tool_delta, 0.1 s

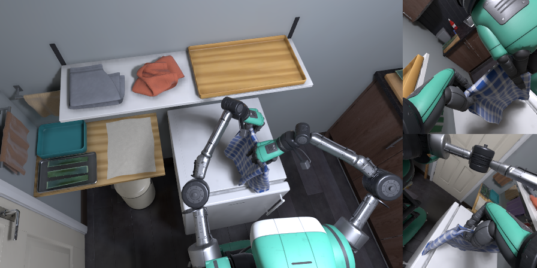R 274 1010 408, 1 100 1, -98 1 -20, 2, tips 14 30 124, 20 46 124, 4 49 124, -12 47 121, -28 90 109. L 247 1009 553, 0 100 -1, -98 0 -19, 1, tips 15 -34 124, 20 -50 125, 3 -50 125, -12 -47 122, -28 -90 109. Base. Camera 1360, 4 88 47, 100 -4 0

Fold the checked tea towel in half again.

R504498491500500501498t501509498i500496498m500499499r500500500l500500500 L503496491500500501499t501490497i500506498m500502499r500500500l500500500 B500500500
